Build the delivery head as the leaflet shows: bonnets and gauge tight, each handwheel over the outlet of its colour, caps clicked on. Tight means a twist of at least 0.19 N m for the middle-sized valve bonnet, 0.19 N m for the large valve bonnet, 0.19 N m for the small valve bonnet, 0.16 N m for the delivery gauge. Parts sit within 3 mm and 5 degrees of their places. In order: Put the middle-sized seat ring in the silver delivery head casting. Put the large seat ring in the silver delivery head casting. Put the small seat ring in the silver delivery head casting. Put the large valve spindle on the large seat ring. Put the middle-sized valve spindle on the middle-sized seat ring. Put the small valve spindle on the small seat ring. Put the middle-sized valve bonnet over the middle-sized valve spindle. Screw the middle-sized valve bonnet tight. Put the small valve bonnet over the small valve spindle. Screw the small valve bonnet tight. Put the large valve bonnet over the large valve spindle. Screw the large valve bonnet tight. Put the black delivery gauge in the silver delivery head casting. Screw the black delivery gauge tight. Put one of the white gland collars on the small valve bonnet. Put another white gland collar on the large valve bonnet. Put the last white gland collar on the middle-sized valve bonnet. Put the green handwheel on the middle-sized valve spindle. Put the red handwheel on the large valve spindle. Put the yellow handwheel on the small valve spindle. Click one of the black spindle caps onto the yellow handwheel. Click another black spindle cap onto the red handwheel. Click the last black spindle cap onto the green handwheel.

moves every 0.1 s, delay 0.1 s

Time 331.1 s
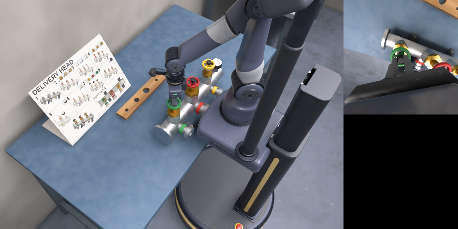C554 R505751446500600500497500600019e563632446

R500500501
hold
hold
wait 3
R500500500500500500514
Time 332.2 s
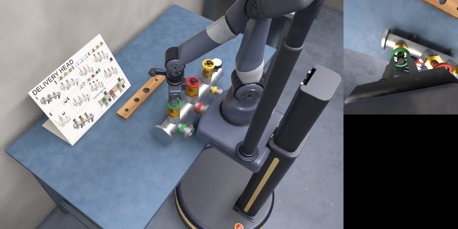C554 R504751446500600500497500600032e563632446

R500483501
R501472501500500500538
R501468501
R500470501
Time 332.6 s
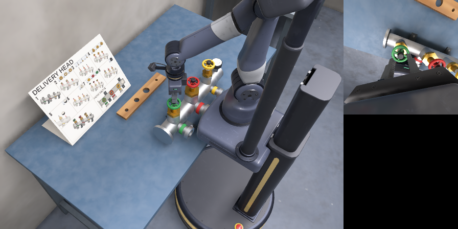C554 R504742446500600500497500600040e569631446

R500476501
R500483500
R500492500
hold
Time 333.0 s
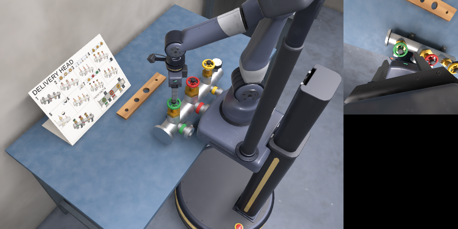C554 R504733446500600500497500600070e577631446

R501500501
hold
hold
hold
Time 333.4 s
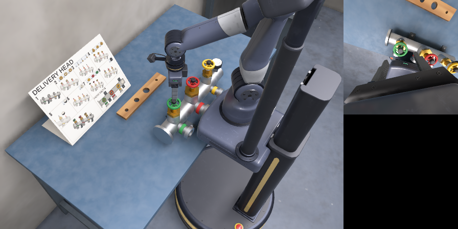C554 R504733446500600500497500600070e577631446

hold
hold
hold
hold
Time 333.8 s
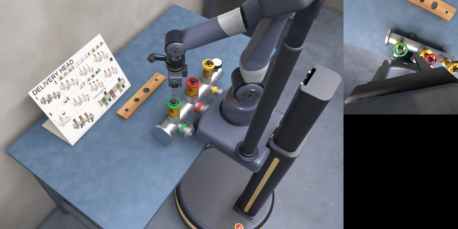C554 R504733446500600500497500600070e577631446

done
